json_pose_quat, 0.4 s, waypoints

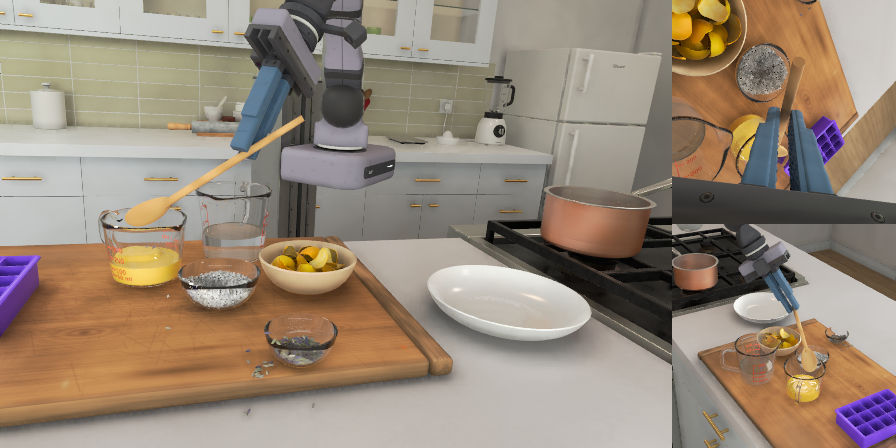R 219 -567 215, -3 -57 -82, 4 -82 56, 10. Camera 630 -1089 303, -44 85 -27, 88 48 6
{"arm": {"position": [0.219, -0.567, 0.215], "rotation": [0.296, 0.955, 0.015, -0.018], "gripper": 0.010}}

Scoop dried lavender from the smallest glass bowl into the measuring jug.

{"arm": {"position": [0.206, -0.572, 0.230], "rotation": [0.317, 0.945, -0.061, 0.058], "gripper": 0.000}}
